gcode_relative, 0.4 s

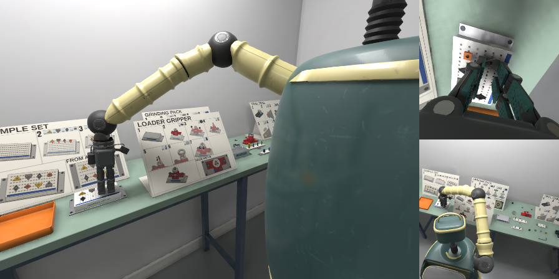R 647 376 932, -1 11 -99, -100 4 1, 22. Base. Camera -60 415 1276, 78 -55 -28, -58 -81 -2

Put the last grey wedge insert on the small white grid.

G91 G1 X0.3 Y0.4 Z-4.4 A0.0 B0.0 C0.0 S18.4
